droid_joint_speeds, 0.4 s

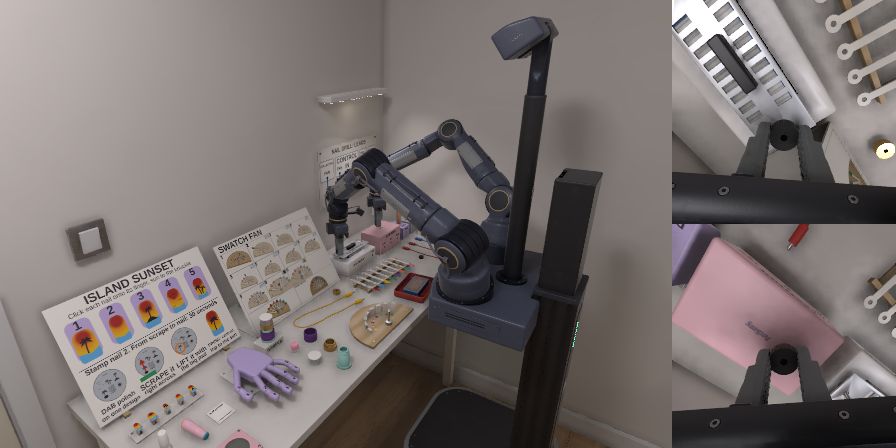R joints 11 50 20 76 -41 62 -19, 573 -216 923, 1 0 -100, -67 74 0, 24. L joints -15 63 3 66 -26 59 82, 586 41 894, 0 0 -100, -77 63 0, 25. Torso joints 557. Base. Camera -295 1213 1595, 56 -74 -37, -80 -59 -3

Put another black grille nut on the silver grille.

[-0.10, 0.16, 0.27, -0.10, -0.21, 0.17, -1.30, 1.00, 0.00, 0.00, 0.00, 0.00, 0.00, 0.00, 0.00, 1.00, 0.000, 0.000, 0.000, 0.000]
